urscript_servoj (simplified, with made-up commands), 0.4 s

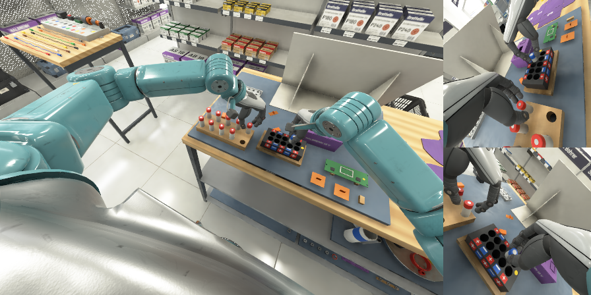R joints 64 18 -60 104 31 -89 51, 529 -25 81, 1 2 -100, 97 25 1, 11, tips 16 33 125, 24 58 126, 7 59 125. L joints 76 45 -74 110 61 -61 24, 516 126 77, 1 0 -100, -76 64 0, 29, tips 15 -25 125, 24 -69 125, 7 -68 126. Torso joints 293. Base. Camera 137 34 477, 50 27 -82, 47 -88 0
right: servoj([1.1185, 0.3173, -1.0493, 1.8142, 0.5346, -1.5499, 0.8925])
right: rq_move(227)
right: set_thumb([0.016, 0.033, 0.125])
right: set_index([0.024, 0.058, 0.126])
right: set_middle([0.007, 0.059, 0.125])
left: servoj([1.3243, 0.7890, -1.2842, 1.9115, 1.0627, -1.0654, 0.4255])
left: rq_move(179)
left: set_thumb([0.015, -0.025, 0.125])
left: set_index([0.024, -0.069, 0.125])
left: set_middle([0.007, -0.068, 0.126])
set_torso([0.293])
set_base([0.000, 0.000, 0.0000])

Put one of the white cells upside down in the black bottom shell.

right: servoj([1.1325, 0.3272, -1.0187, 1.8451, 0.5628, -1.5666, 0.8925])
right: rq_move(209)
right: set_thumb([0.015, 0.029, 0.125])
right: set_index([0.024, 0.062, 0.126])
right: set_middle([0.007, 0.062, 0.126])
left: servoj([1.3244, 0.7889, -1.2842, 1.9124, 1.0622, -1.0659, 0.4263])
left: rq_move(221)
left: set_thumb([0.015, -0.033, 0.125])
left: set_index([0.024, -0.061, 0.125])
left: set_middle([0.007, -0.059, 0.126])
set_base([0.000, 0.000, -0.0004])
